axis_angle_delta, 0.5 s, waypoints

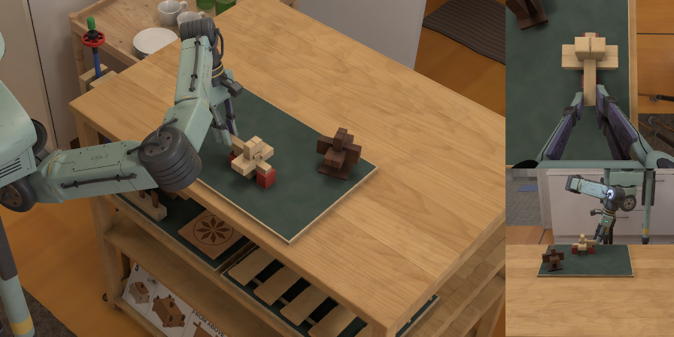R 682 -92 88, 5 -34 -94, -99 -17 0, 19. Base. Camera -163 -1250 1380, 44 56 -70, 79 -61 1

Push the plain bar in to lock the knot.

position: 0.2 -1.2 0.0; rotation: -0.54 -0.60 -0.59 0.1; gripper: 1.0
base: 0.0 0.0 0.0
